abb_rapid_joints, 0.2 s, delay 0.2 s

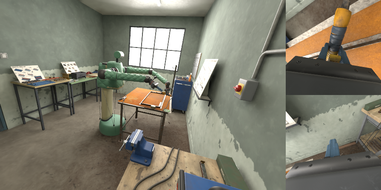R joints 112 71 -111 92 -128 38 -127, 949 -640 389, 88 -14 -45, -16 -99 -1, 0. L joints 92 29 -108 72 86 -75 8, 983 213 94, 12 14 -98, -57 -80 -18, 31. Torso joints 659. Base. Camera 1075 -1924 736, -24 92 -32, 96 28 9
T_ROB_R: MoveAbsJ [111.7,70.9,-111.0,92.1,-128.5,37.7,-127.3], vmax, fine, tool0;
T_ROB_R: g_MoveTo 0.0;
T_ROB_L: MoveAbsJ [92.1,29.3,-107.7,71.7,86.0,-74.7,8.4], vmax, fine, tool0;
T_ROB_L: g_MoveTo 31.4;
Set_torso [659.2];
Set_base [0.0,0.0,0.0];

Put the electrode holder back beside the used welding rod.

T_ROB_L: MoveAbsJ [90.4,31.5,-105.6,69.9,88.1,-73.6,-12.7], vmax, fine, tool0;
T_ROB_L: g_MoveTo 0.0;
